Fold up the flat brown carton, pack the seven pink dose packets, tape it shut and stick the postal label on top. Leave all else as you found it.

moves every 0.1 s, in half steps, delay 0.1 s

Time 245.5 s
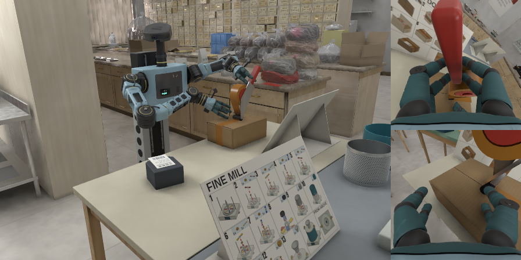C518 R541613663589545492493495400099t519442631i519558631m481560630r481442631e436603618 L572571659540535415438442447015t519514630i519483630m481485630r481517631e557559780

L550506543500500500500
L552506542498500501500
Rm500493502 L552508542
L552508542501498502500
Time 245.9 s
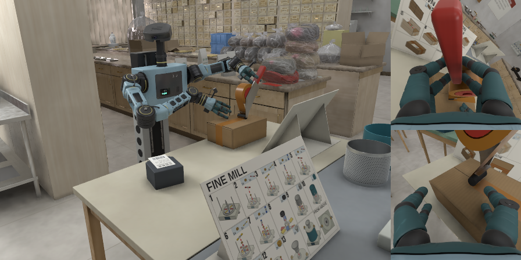C518 R541613663589545492493495400099t519442631i519558631m481560631r481442631e436603618 L580572666539533414439440449015t519514630i519483630m481485630r481517631e554565788

L550508543501498502500
Rm500493502 L552508542499500503500
L550506543
Rm500492502 L552506542498500501500
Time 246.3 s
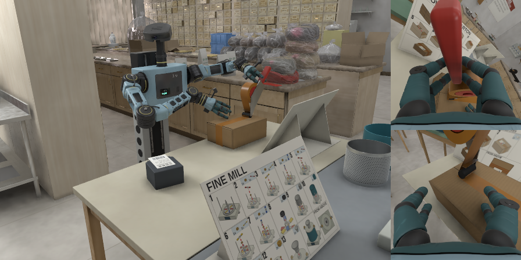C518 R541613663589545492493495400099t519442631i519558631m481559631r481442631e436603618 L588573673538533414441437450015t519514630i519483630m481486630r481517631e551570793

L552506544499500503500
L555506545496498506500
L558504548492498509500
Rm500491502 L559506552488498515500e484526514
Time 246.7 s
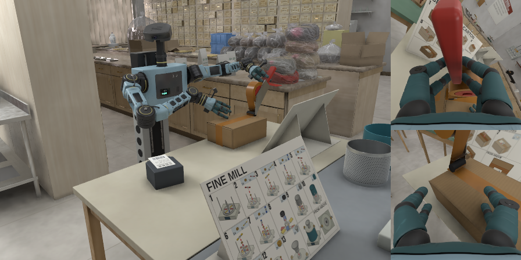C518 R541613663589545492493495400099t519442631i519558631m481559631r481442631e436603618 L597574680537532413443434452015t519514630i519483630m481485630r481517631e548574796

L559510552485500518500e485528513
L556524547482500521500
L547538539482500521500
Rm500491502 L535556530481498519500
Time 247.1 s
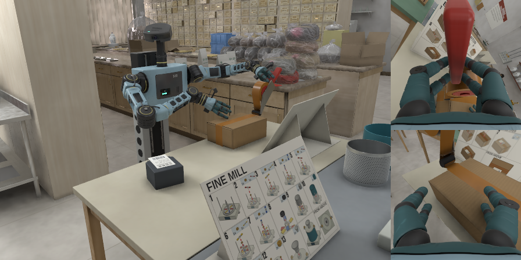C518 R541613663589545491493495400099t519442631i519558631m481559631r481442631e436603618 L606577688534528410450425457015t519515631i519484630m481485630r481516631e546578799

L522564522483498518500
L508560510485498518500e492506507
L496550499487498517500e497496503
Rm500490502 L488536489485500518500e499492503
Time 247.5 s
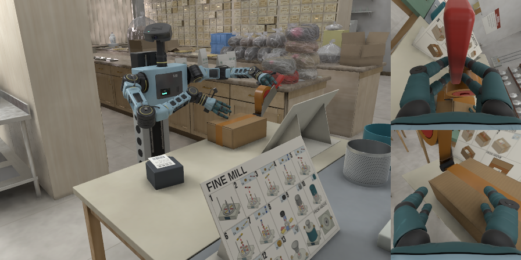C518 R541613663589545491493495400099t519442631i519558631m481559631r481442631e436603618 L610587692532523408458417464015t519516631i519484630m481485630r481516631e544581800

L483526487483500520500
L485524488482500521500
L489528493483500520500t500472485i501540472m501539472r501460473
L492534494486500515500i501538473m501540472r501461473e501506497
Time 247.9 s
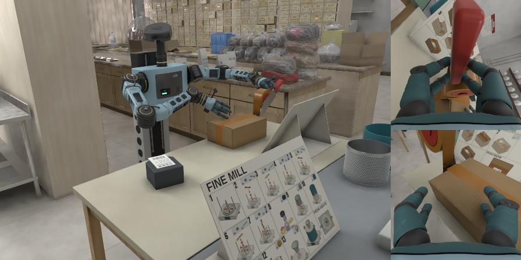C518 R541613663589545491493495400099t519442631i519558631m481559631r481442631e436603618 L608592690530519407466411471015t518517631i519486629m481484630r481515631e544580801

L495538497489500512500i501536475m501539473r501461473e501506497
L501538504e500502500
Rm500489502 L511532513e503502497
L528520529e503500497
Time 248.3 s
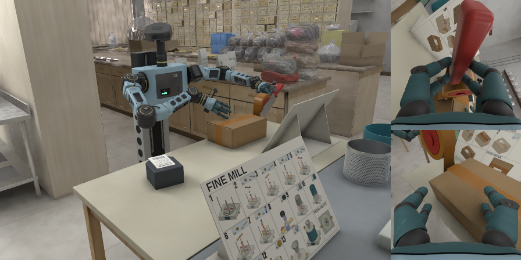C518 R541613663589545491493495400099t519442631i519558631m481559631r481442631e436603618 L609598691530517406470408474015t518518631i519487629m481484629r481515631e544581801

L546506544499500503500e507490496
L561480556501500497500t501469483i501536475m501538475r501460472e509482495
L569458562506500492500
L569434562511500488500
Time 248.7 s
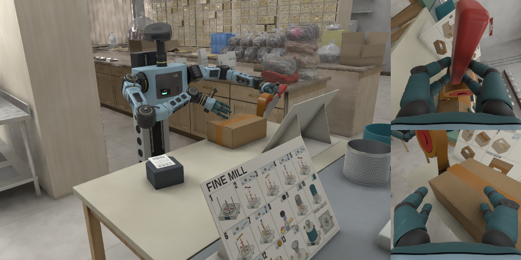C518 R541613662589545491493495400099t519442631i519558631m481558631r481442631e436603618 L617599697529517406470408474015t518518631i519487629m481484629r481515631e544579800

Rm500489503 L568420560514500485500
L560418554516498484500
L549428545512498485500
L530450528507498489500
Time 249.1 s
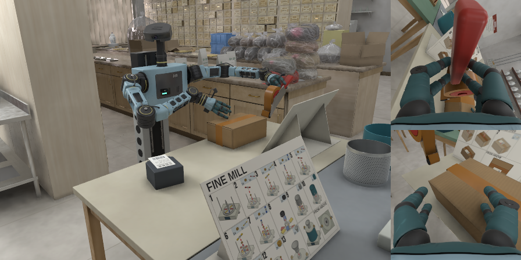C518 R541613663589545491493495400099t519442631i519558631m481559631r481442631e436603618 L628588707531522407461414467015t518517631i519486629m481484629r481515631e546576799

L515472514
hold
hold
hold
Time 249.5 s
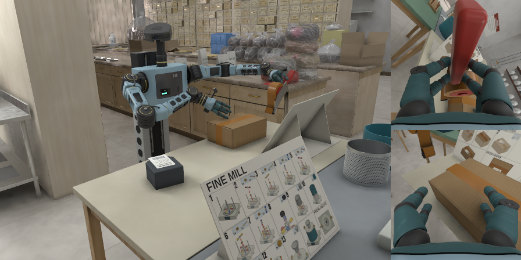C518 R541613663589545491493495400099t519442631i519558631m481558631r481442631e436603618 L631583709532523408458416464015t518517631i519486629m481484629r481515631e547575798

hold
hold
Rm500488502
L495496497i500536476m500538476r500460471
hold
L495496497
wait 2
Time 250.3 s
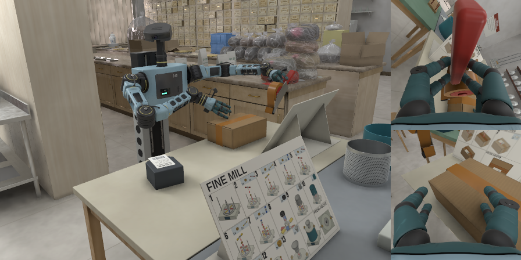C518 R541613662589545491493495400099t519442631i519558631m481558631r481442631e436603618 L631583709532523408458416464015t518517631i519486629m481484629r481515631e547575798

R489488499 L497454499
R480464492 L497410499
R463448470 L496368499
R446446444m500500501 L492350501
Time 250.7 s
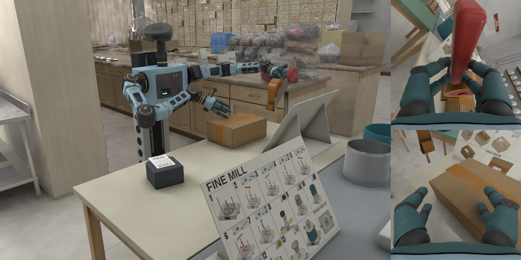C518 R540610662588546492492498400099t519442631i519558631m481550633r481442631e435603617 L631576709532523408458416464015t518517631i519486629m481484629r481515631e547574798

R429462412m500508498 L492358503
R416478387m500510498 L494380500
R410490368 L496420501
R406496362
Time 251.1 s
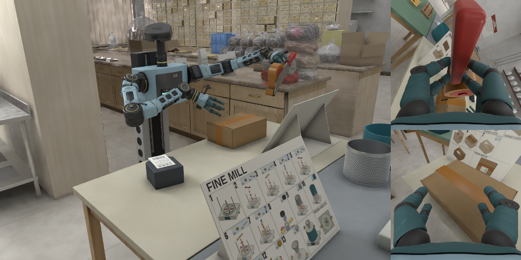C518 R529604648588546493492500400099t519442631i519558631m481555632r481442631e422598610 L631555709532523408458417464015t518517631i519486629m481484629r481515631e550570794

R404498363
R406498369
R417498382
R431496401
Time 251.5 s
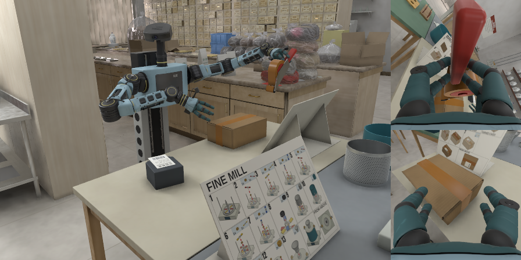C518 R514604627588546493492500400099t519442631i519558631m481558631r481442631e396591608 L631551709532523408458416464015t518517631i519486629m481484629r481515631e551569793

R455498435
R475498464
Lt500469482i500536477m500537477r500460470
hold
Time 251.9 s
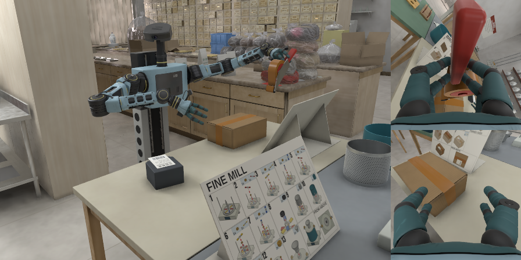C518 R507604616588546493492500400099t519442631i519558631m481558631r481442631e383585610 L631552709532523408458416464015t518517631i519486629m481484629r481515631e551569793

hold
hold
hold
hold
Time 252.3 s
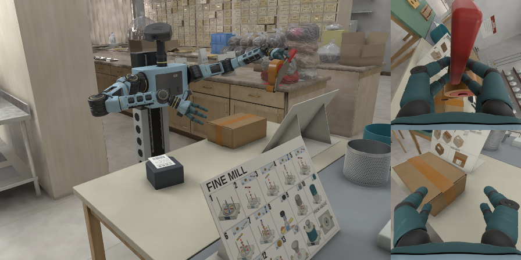C518 R507604616588546493492500400099t519442631i519558631m481558631r481442631e382585610 L631552709532523408458416464015t518516630i519485630m481484629r481515631e551569793

hold
L494494502
hold
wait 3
B502499498
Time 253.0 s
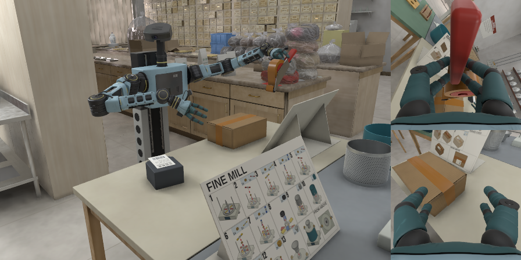C518 R507604616588546493492500400099t519442631i519558631m481558631r481442631e382585610 L631551709532523408458416464015t518516630i519485630m481483630r481515631e551569793

B507497493
B514494485
B521491477
B528487469
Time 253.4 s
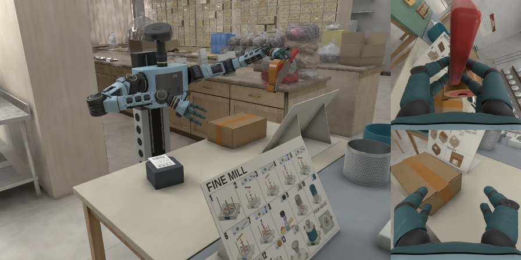C518 R505604611588546490489499401099t519442631i519558631m481558631r481442631e381585609 L631551700529523407457416466015t518516630i519485630m481483630r481514631e553569788

L496498495 B535483462
B541480456
B546478450
B551476445
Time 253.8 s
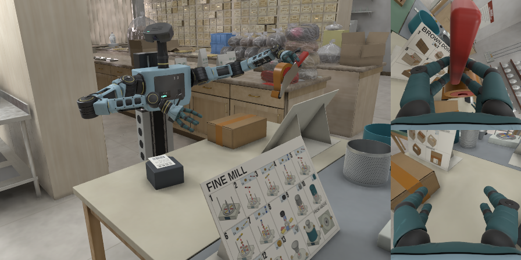C518 R496604587586546480477500403099t519442631i519558631m481558631r481442631e373585601 L632551661518523404454416471015t518516630i519485630m481483630r481514631e563569760

R496498501 B555473440
Lt501470483i499538475m499539476 B558471437
B560470434
B562469432
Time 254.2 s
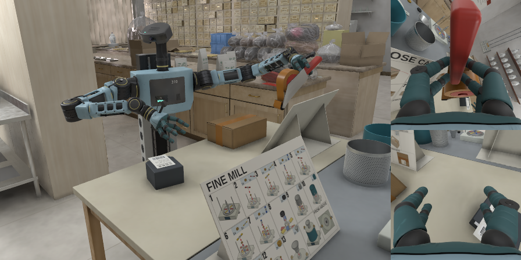C518 R477604554581546465460500408099t519442631i519558631m481558631r481442631e359585590 L624552602501523403449416479015t518516630i519485630m481483630r481515631e574569714

B562468431
B562468432
B561470433
B559471435
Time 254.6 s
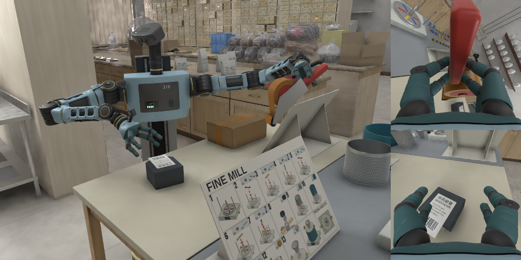C518 R448604521573546449443500418099t519442631i519558631m481558631r481442631e340585580 L602552539482523405446416490015t518516630i519485630m481483630r481515631e576569659

B556472438
B552474443
B548476448
B543479453
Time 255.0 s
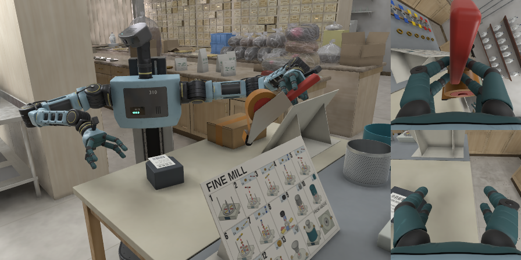C518 R418604497563546437429500429099t519442631i519558631m481558631r481442631e322585575 L573552488465523409445416500015t518516630i519485630m481483630r481515631e568569609

B538482459
B531486466
B525489473
B518492481
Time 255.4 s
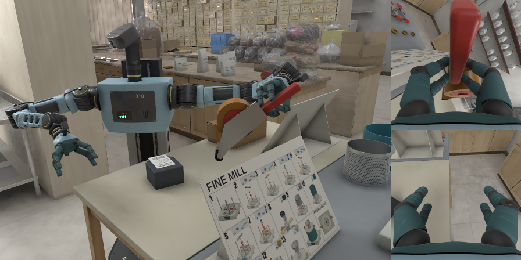C518 R397604485555546430422500438099t519442631i519558631m481558631r481442631e309585573 L549552458455523414445416506015t518516630i519485630m481483630r481515631e557569577

B510495489
hold
hold
hold
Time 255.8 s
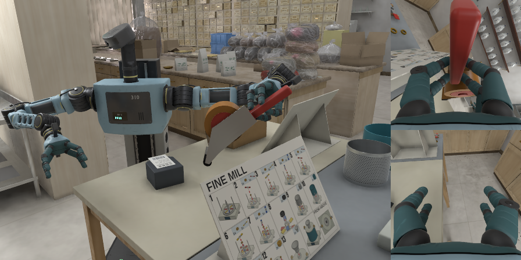C518 R391604483553546429420500440099t519442631i519558631m481558631r481442631e304585573 L542551452452523415446416508015t518516630i519485630m481483630r481515631e553569567

hold
hold
hold
hold
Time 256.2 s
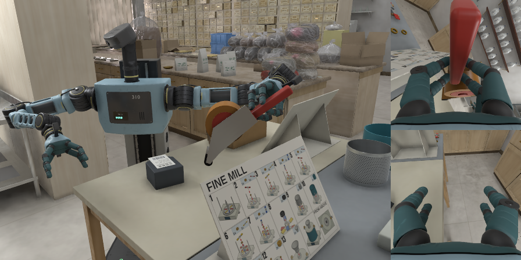C518 R391604483553546429420500440099t519442631i519558631m481558631r481442631e305585573 L543552452452523415446416508015t518516630i519485630m481483630r481515631e553569567

hold
Rt500510500i500490500m500491500r500510500 L476516510513506481500t501470483i499537475m499539476r499460470
Rt500513500i500487500m500488500r500513500 L453538516527510460500i499537475m499539476r499460470
Rt500513500i500487500m500488500r500513500 L432560523539518439500i499538475m499539476r499460470
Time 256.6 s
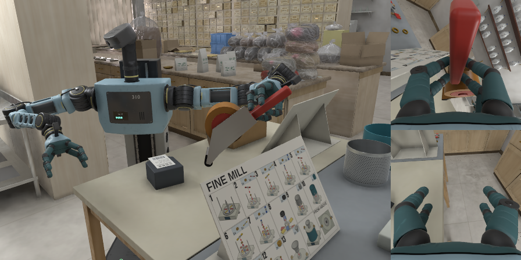C518 R391604483553546429420500440091t519446631i519554631m481555631r481446631e305585573 L541553452452528417442419506015t518516630i519485630m481483630r481515631e553569567

Rt500512500i500488500m500489500r500512500 L422568526544522429500
Rt500513500i500488500m500488500r500513500 L419576529549528425500
Rt500512500i500488500m500488500r500512500 L419580529553532426500
Rt500512500i500488500m500488500r500512500 L418588527556536429500
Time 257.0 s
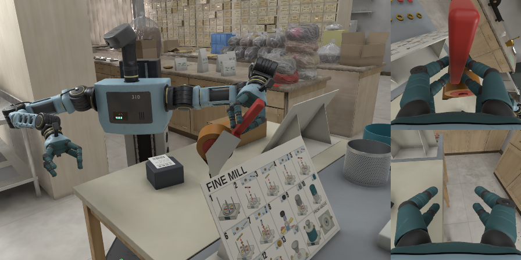C518 R391604483553546429420500440061t519462631i519540631m481541631r481461631e305585573 L529566456461564433415447499015t518516630i519485630m481483630r481515631e552566563

Rt500512500i500488500m500488500r500512500 L416596528558540432500
Rt500505500i500488500m500488500r500511500 L414608526562544438500e452458417
Rt500505500i500495500m500495500r500505500 L414618526563548441500
Rt500503500i500495500m500494500r500505500 L416626526567550446500
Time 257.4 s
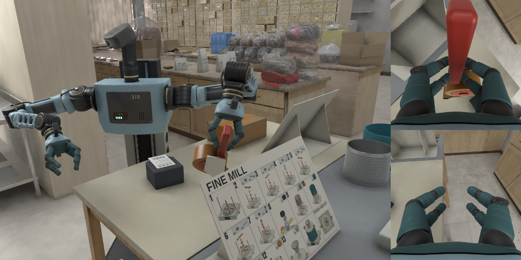C518 R391604483553546429420500440036t519474631i519527631m481528631r481473631e305585573 L516583461480592465402482509015t519516630i519485630m481484630r481515631e547560551

Rt500505500i500495499m500494499r500505499 L416632526568550452500
Rt500511497i500483495m500482495r500517495 L416636526572550457500
Rt500504499i500493498m500493498r500507498 L418638525572548464500
Rt500498501i500502501m500502501r500498501 L425636523566544470500
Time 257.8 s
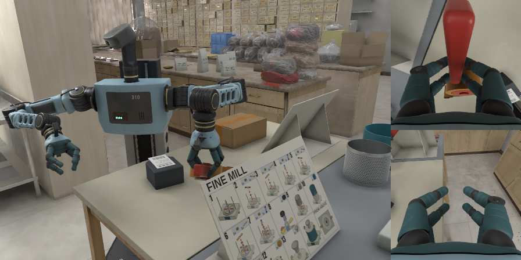C518 R391604483553546429420500440019t519481630i519517629m481517630r481483629e305585573 L504605465503600505406501533015t519515630i519484630m481484630r481515631e534557536

L435632521558538477500
Rt500496501 L453618518543528484500
L470602512528518491500i499539474m499539475r499460469
L486576509
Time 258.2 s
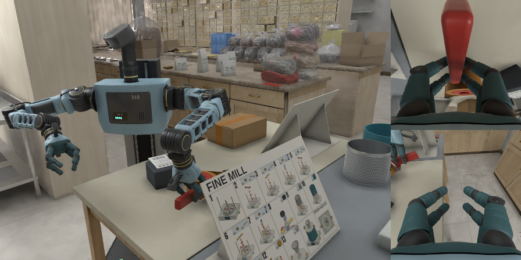C518 R391604483553546429420500440028t519477631i519522631m481522631r481478631e305585573 L494627469519593532415500552015t519515630i519484630m481484630r481515631e517564521

Rm500501500r500499500 L494552506
L497528505
hold
L501502502501500497500
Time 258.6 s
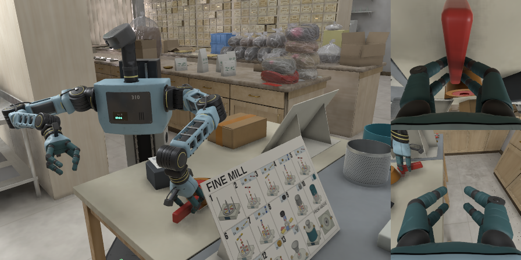C518 R391604483553546429420500440028t519477631i519522631m481523631r481477631e305585573 L493635469521591535416499554015t519515630i519484630m481484630r481515631e513569519

hold
hold
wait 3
R501498504 L503498501t500472485i499540474m499539475r499460470
hold
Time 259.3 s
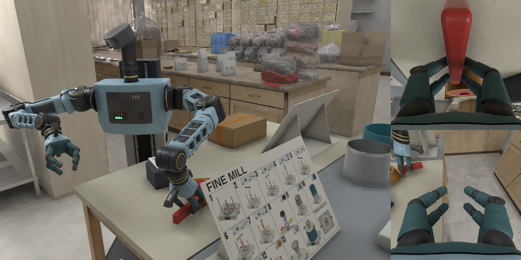C518 R391604483553546429420500440028t519477631i519522631m481523631r481477631e305585573 L493636469523591536416500554015t519515630i519484630m481484630r481515631e512569518

hold
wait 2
L501498504t500485494i499523490m499522490r499477488
Lt500500499i500501500m500501500r500501500
Lt500502500i500498500m500498500r500502500
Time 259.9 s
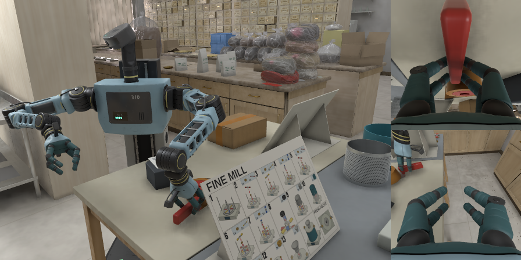C518 R391604483553546429420500440029t519477631i519522631m481523631r481477631e305585573 L494636469523591536416500554015t519515630i519484631m481484630r481515631e512569518

Lt500504500i500496500m500496500r500503500
L501498502500500500500t500507500i500492500m500491500r500508500
Lt500509501i500492500m500491500r500509500
Lt500506501i500494500m500494500r500507500
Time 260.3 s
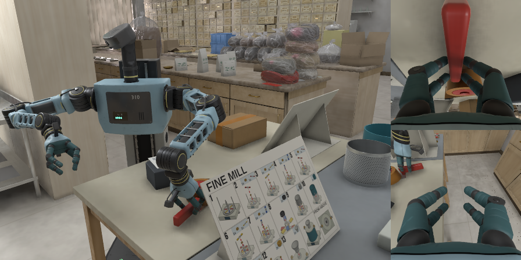C518 R391604483553546429420500440029t519477631i519522631m481523631r481477631e305585573 L494636469522591536416500554024t519520630i519479631m481479631r481519631e512569518

hold
L501492502
L501478504
L499460504
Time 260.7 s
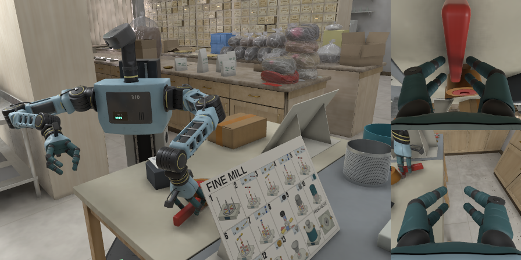C518 R391604483553546429420500440029t519477631i519522631m481523631r481477631e305585573 L494636469523591536416500554036t519526631i519474631m481474631r481526631e512569518

L499446504e501472504
L499438503e496468501
L501438502
L501450502
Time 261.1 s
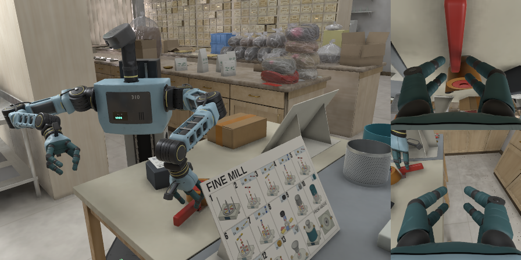C518 R391604483553546429420500440029t519477631i519522631m481523631r481477631e305585573 L494628469522591535416500554036t519526631i519473631m481474631r481526631e513566519

L501468502
hold
hold
hold
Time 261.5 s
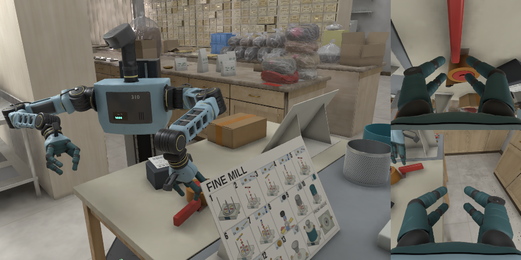C518 R391604483553546429420500440029t519477631i519522631m481523631r481477631e305585573 L494622469522591536416500554036t519526631i519473631m481474631r481526631e513563519

hold
B497501500
B489505500
B477510499
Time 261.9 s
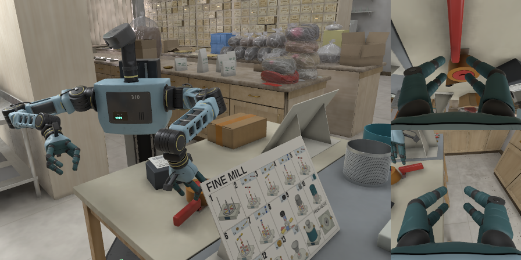C518 R391604484553546429420500440029t519477631i519522631m481523631r481477631e305585573 L494622470523591536416500554036t519526631i519473631m481474631r481526631e513563520

B464515498
R507494508 B454519498
B447522498
B442524498
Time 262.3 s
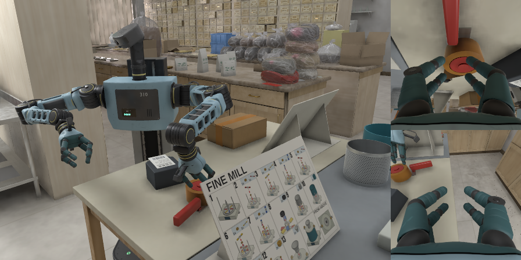C518 R399604500553546429420500441029t519477631i519522631m481523631r481477631e312585587 L502622485523591535416500554036t519526631i519473631m481474631r481526631e520562532

B440525498
B441524498
B445523498
B451520499
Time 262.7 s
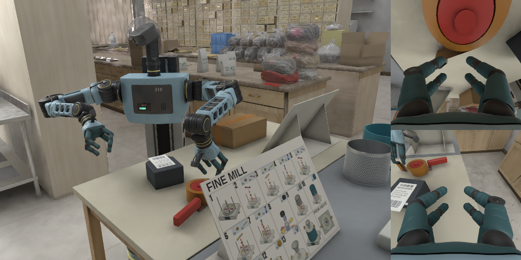C518 R412604523552546428419500441029t519477631i519522631m481523631r481477631e325585611 L514622508523591535416500555036t519526631i519473631m481474631r481526631e532563555

B460516499
B471512499
B483507499
L497500499
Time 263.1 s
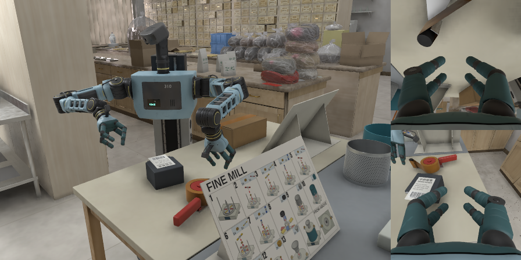C518 R420604538552546428419500441029t519477631i519522631m481523631r481477631e334585628 L522622523523591535417500555036t519526631i519473631m481474631r481526631e541563571

hold
hold
hold
hold
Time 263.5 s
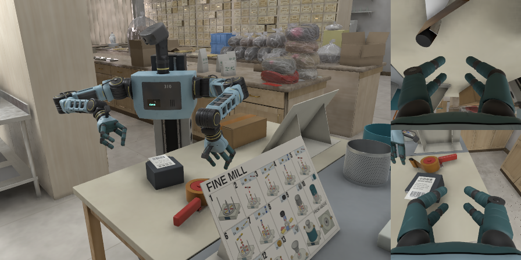C518 R420604538552546428419500441029t519477631i519522631m481523631r481477631e335585629 L522622523523591536417500555036t519526631i519473631m481474631r481526631e541563573

hold
hold
hold
R518504515518516484500
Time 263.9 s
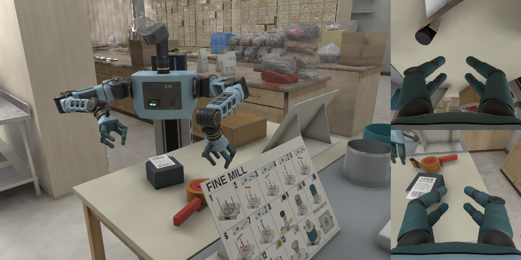C518 R420604539552546428419500441029t519477631i519522631m481523631r481477631e335585629 L522622523523591535417500555036t519526631i519473631m481474631r481526631e542563573

R537508530536532467500
R557512544553548451500
R565514550562558444500
R568516551564566439500
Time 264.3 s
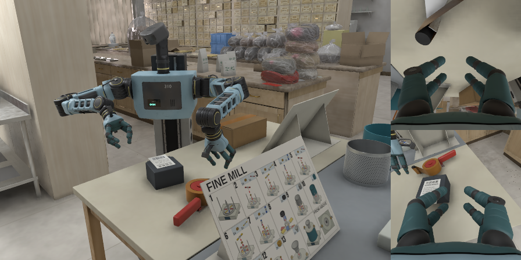C518 R426606543548551429413525458029t519477631i519523631m481523631r481477631e336588626 L522622523523591535417500555036t519526631i519473631m481474631r481526631e542563573

R570518553563570437500
R571518555563574437500
R571516555562576438500
R568516553558576441500
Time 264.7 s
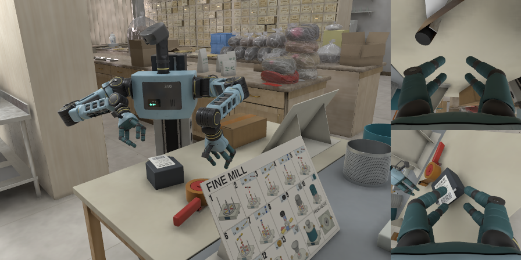C518 R437609551541560432421561507029t519477631i519523631m481523631r481477631e344597616 L522622523523591535417500555036t519526631i519473631m481474631r481526631e542563573

R568516551553576444500
R559514546547568451500
R549512539537558460500
R530506526525538473500
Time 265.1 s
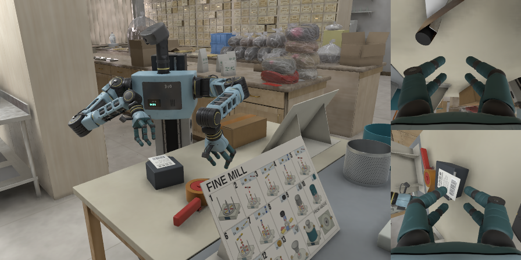C518 R447612559534568435455572552029t519477631i519523631m481523631r481477631e359607606 L522622523523591535417500555036t519526631i519473631m481474631r481526631e542563573

R516502516
R504500507
R501500504502502499500
hold
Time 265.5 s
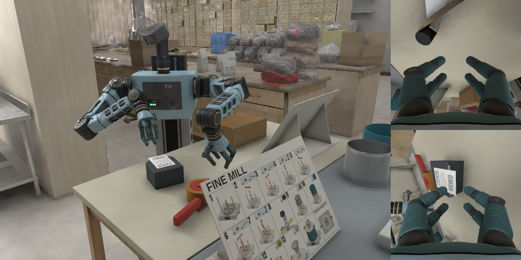C518 R450612561532571437468571563029t519477631i519523631m481523631r481477631e366611604 L522622523523591535417500555036t519526631i519473631m481474631r481526631e542563573

hold
hold
R503516491
R510534478
